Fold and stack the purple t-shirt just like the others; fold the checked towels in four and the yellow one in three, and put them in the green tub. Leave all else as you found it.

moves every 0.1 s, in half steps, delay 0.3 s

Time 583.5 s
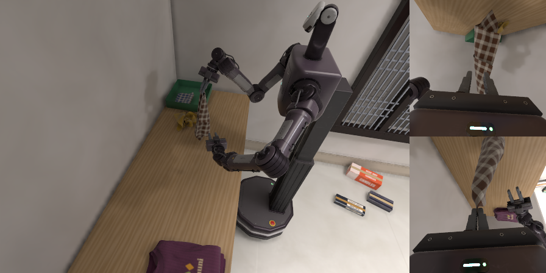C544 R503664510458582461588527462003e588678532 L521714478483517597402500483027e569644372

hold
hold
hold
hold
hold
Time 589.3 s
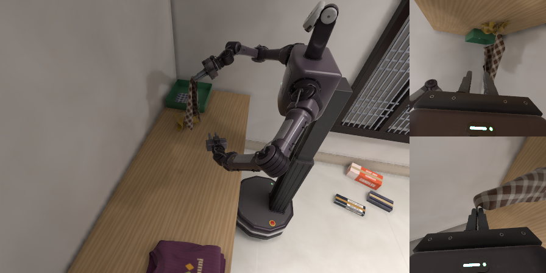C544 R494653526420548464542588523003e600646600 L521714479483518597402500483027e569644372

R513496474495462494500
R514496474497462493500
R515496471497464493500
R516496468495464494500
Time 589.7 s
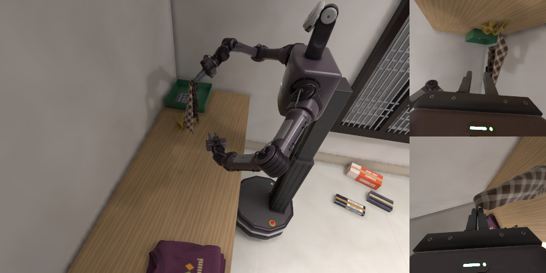C544 R496653520436549441538587531003e598645600 L521714478483517597402500483027e569644372

R518496468495464494500
R518496468495464494500
R518496468496466495500
R519498469498470495500
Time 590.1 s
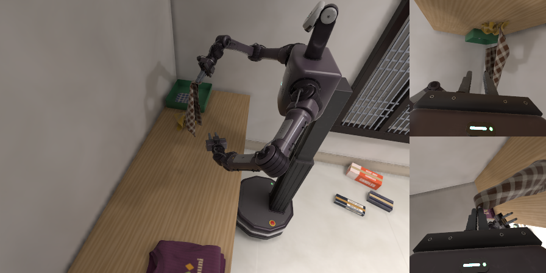C544 R499652513457550425533586538003e592642596 L521714478483517597402500483027e569644372

R515498475498478495500
R510498484498486496500
R507498492500492500500
hold
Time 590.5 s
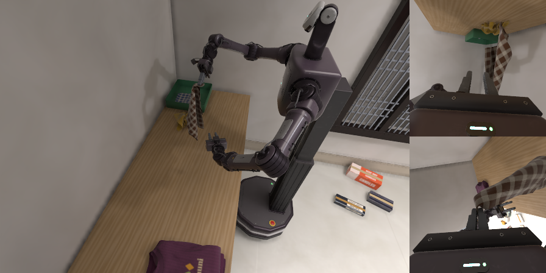C544 R501652507478549416528586543003e584639591 L521714478483517597402500483027e569644372

hold
R505498502498500501500
hold
hold
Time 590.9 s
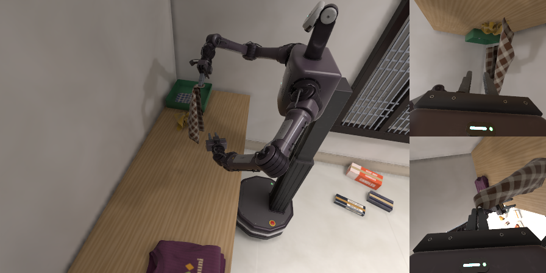C544 R502652505481549415527586544003e583638590 L521714478483517597402500483027e569644372

hold
hold
hold
hold
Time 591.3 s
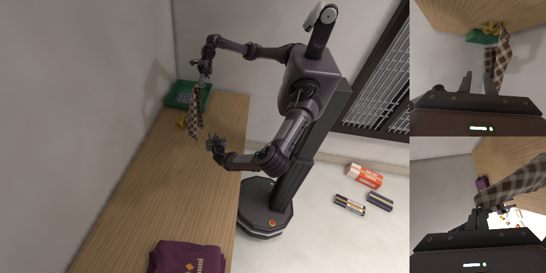C544 R502652505481548415526586543003e583639590 L521714478483517597402500483027e569644372

hold
hold
hold
hold
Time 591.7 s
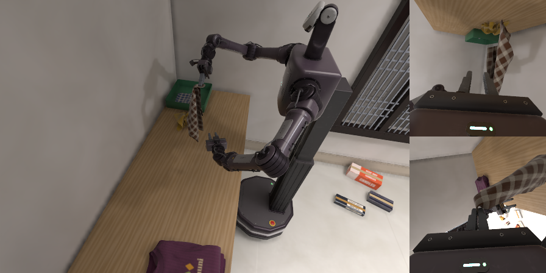C544 R502652505481548415526586543003e583639590 L521714478483517597402500483027e569644372

hold
R504498498
hold
hold
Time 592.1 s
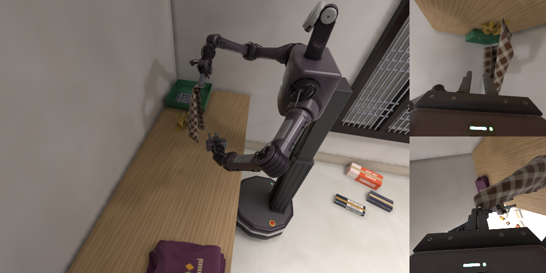C544 R502652505481548415526586543003e583639590 L521714478483517597402500483027e569644372

hold
hold
hold
hold
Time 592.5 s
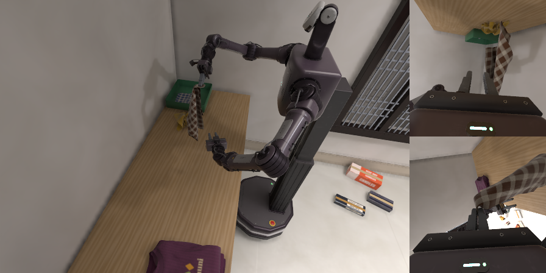C544 R502652505481548415526586543003e583639590 L521714478483517597402500483027e569644372

hold
hold
hold
hold
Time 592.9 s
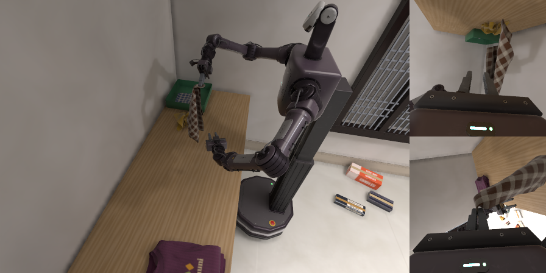C544 R502652505481548415526586543003e583639590 L521714478483517597402500483027e569644372

hold
hold
hold
hold
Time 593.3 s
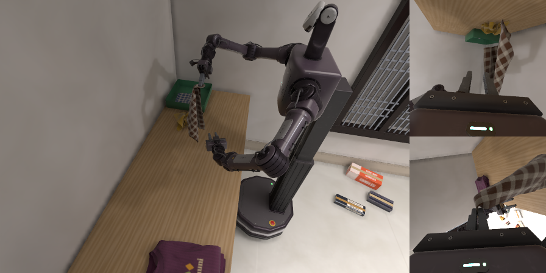C544 R502652505481548415526586543003e583639590 L521714478483517597402500483027e569644372

hold
hold
hold
hold
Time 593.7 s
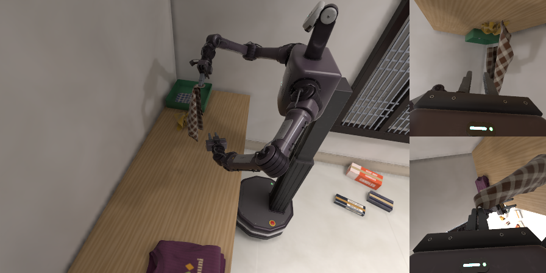C544 R502652505481548415526586543003e583639590 L521714478483517597402500483027e569644372

hold
hold
hold
hold
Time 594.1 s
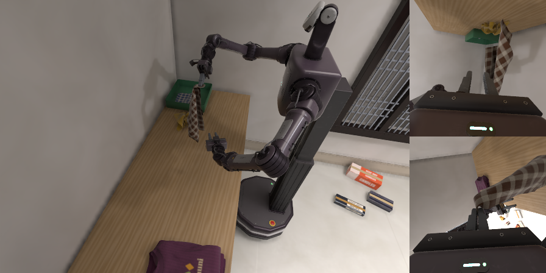C544 R502652505481548415526586543003e583639590 L521714478483517597402500483027e569644372

hold
hold
hold
hold
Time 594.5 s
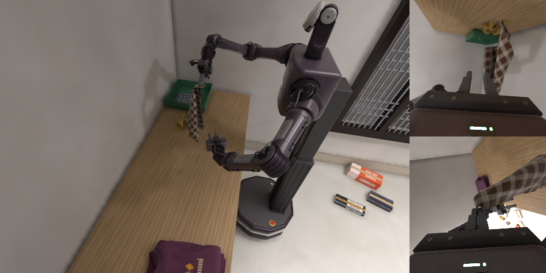C544 R502652505481548415526586543003e583639590 L521714478483517597402500483027e569644372

hold
hold
hold
hold
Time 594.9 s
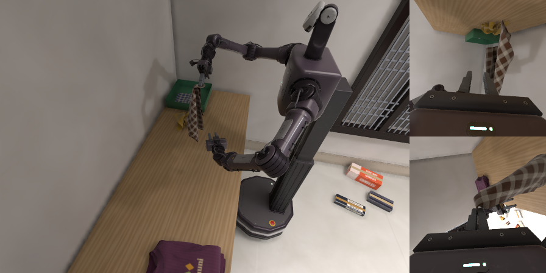C544 R502652505481548415526586543003e583639590 L521714478483517597402500483027e569644372

hold
hold
hold
hold
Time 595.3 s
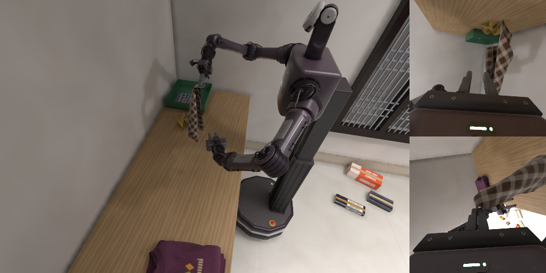C544 R502652505481548415526586543003e583639590 L521714478483517597402500483027e569644372

hold
hold
hold
hold
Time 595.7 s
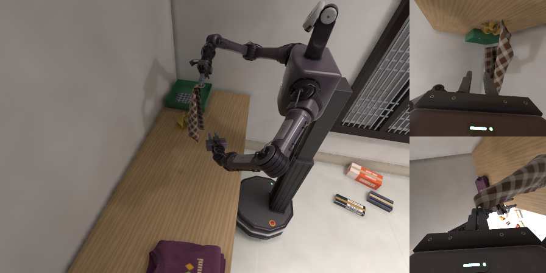C544 R502652505481548415526586543003e583639590 L521714478483517597402500483027e569644372

hold
L503496507500498500500
L506490513500492500500
L509484520500486500500
L510480526500480500500
L512476536500474500500
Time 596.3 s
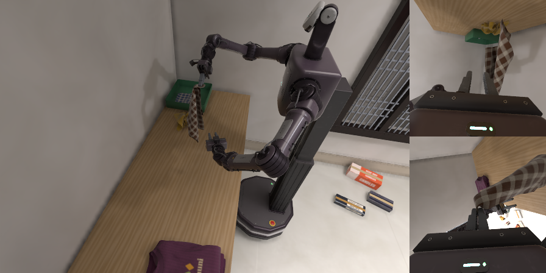C544 R502652505481548415526586543003e583639590 L521714479481517597402500481027e570644372

L512476541500470500500
L509478540500470500500
L508480536501470502500
L506482532501468502500e489532525
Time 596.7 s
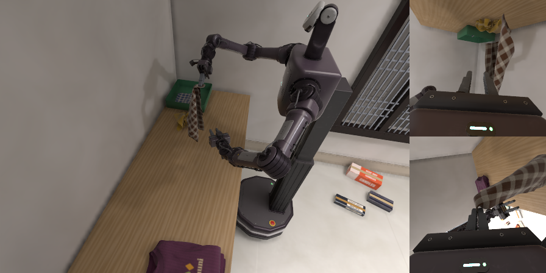C544 R502652505481548415526586543003e583639590 L523709486465518592406500465027e571646371

L505486531500468500500
L504490529500470500500
L504494527500470500500
L503494525500474500500
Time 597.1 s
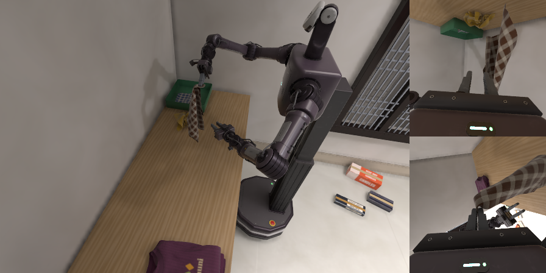C544 R502652505481548415526586543003e583638590 L524705493444517581417500444027e570653376

L502498523500480500500
L491504524
L481508526
L472510526
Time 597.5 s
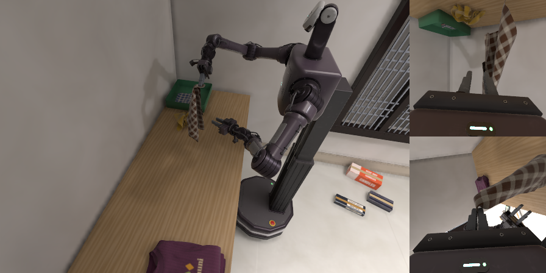C544 R502652505481548415526586543003e583638590 L524704499429518568431500428027e569663385

L468510526
L471508524e480506529
R504498500 L476508524e479504527
L478506523
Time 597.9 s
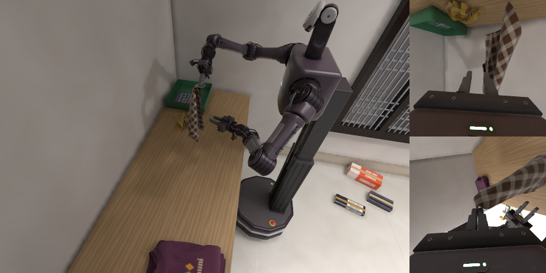C544 R502652505481548415526586543003e583638590 L519707505427517566433500426027e567666390

L478504523
L479504521
L480504518500498500500
L483502512
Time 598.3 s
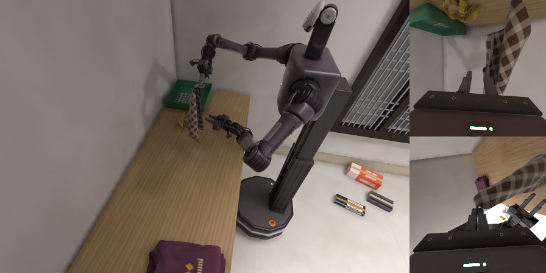C544 R502652505481548415526586543003e583639590 L512708511427517566433500426027e564667396

L489500505
L490498498
L491498495
L492498493
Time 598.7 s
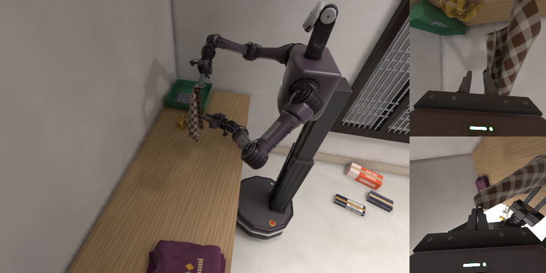C544 R502652505481548415526586543003e583639590 L508709514427517566433500426027e563668399

L496498491
L498498492
L499496494
hold
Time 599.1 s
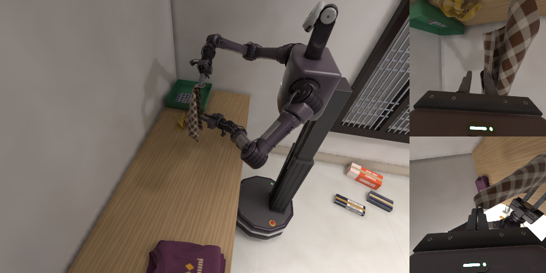C544 R502652505481548415526586543003e583639590 L505709513427517566433500426027e562668398

L504498498
hold
hold
hold
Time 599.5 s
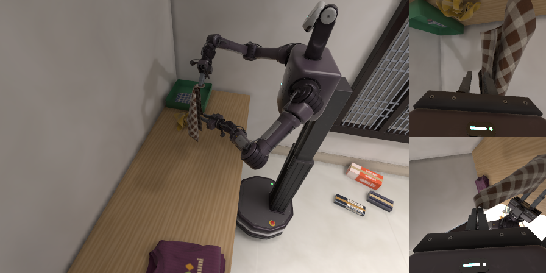C544 R502652505481548415526586543003e583639590 L505709512427517566433500426027e562667397

hold
hold
L503498497
hold
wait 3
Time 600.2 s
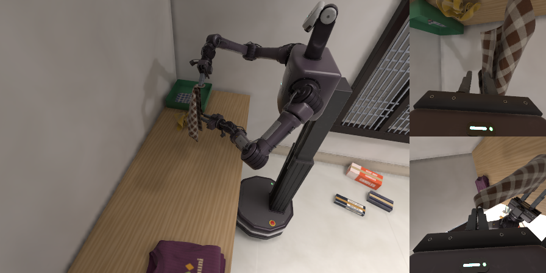C544 R502652505481548415526586543003e583639590 L505709512427517566433500426027e563667397

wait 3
L502496499
L502492499
L500488500
L500484500
L498480501
L498478501e488486499
L499478498
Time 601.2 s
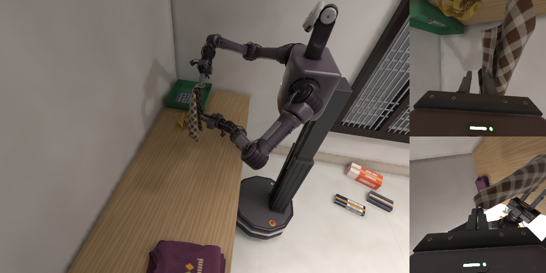C544 R502652505481548415526586543003e583639590 L505707512427517566433500426027e562666397

L499482498
L500488500
L501490502
hold
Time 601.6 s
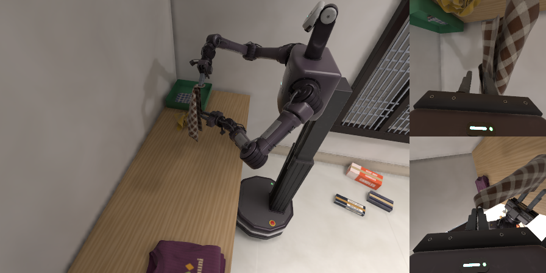C544 R502652505481548415526586543003e583639590 L504703512427517566433500426027e561664396

hold
hold
hold
hold
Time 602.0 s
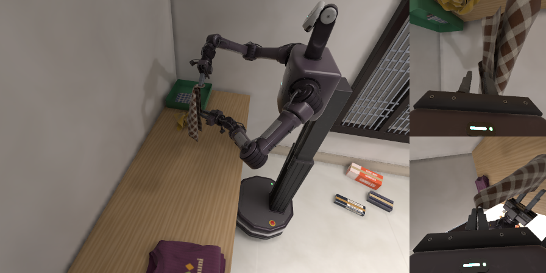C544 R502652505481548415526586543003e583639590 L504702513427517566433500426027e561664395

L501498497500500500488
L501498497500500500480
L501498497
L501498497500500500473
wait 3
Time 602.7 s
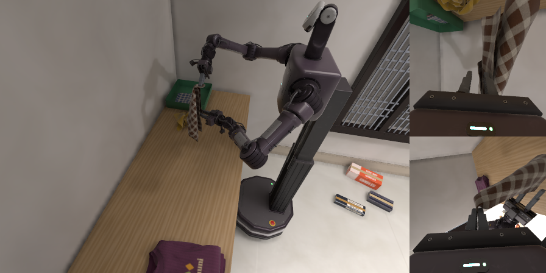C544 R502652505481548415526586543003e583639590 L503702512427518566433500426021e561664395

hold
hold
hold
hold
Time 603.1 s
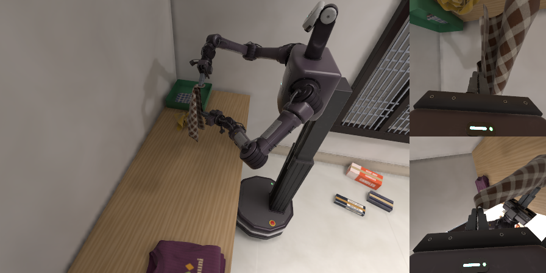C544 R502652505481548415526586543003e583639590 L503702512427518566433500426002e561664395

hold
hold
hold
R502502505499502498500 L508498494498502501500
